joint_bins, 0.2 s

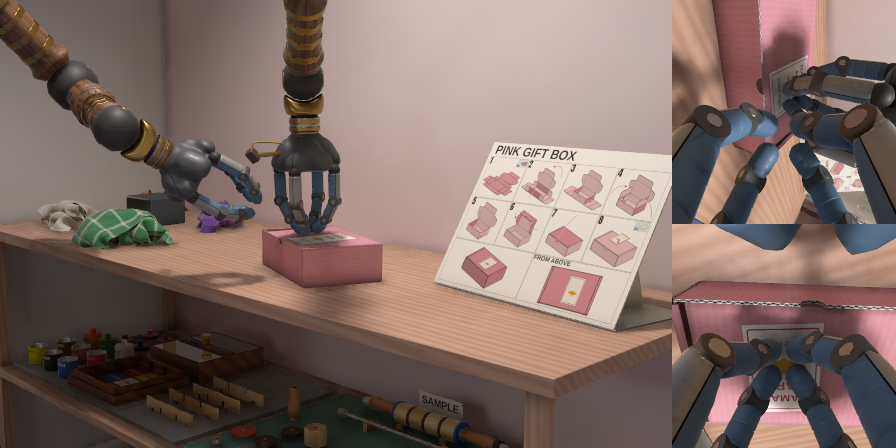R joints 28 89 -127 88 87 -52 26, 708 -164 103, 4 -1 -100, 81 58 3, 14, tips 0 -17 179, 17 0 179, 0 17 179, -17 0 179. L joints 20 50 -117 110 -16 -87 -39, 590 -133 151, 84 -17 -51, 50 62 61, 22, tips 0 21 179, 21 0 179, 0 -21 179, -21 0 179. Torso joints 495. Base. Camera -234 -1665 373, 55 82 -15, 83 -56 0

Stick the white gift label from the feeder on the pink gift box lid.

128 125 127 127 124 129 130 18 128 128 128 128 128 128 128 128 128 128 128 128 128 128 128 128 128 128 128 29 128 128 128 128 128 128 128 128 128 128 128 128 128 128 128 128
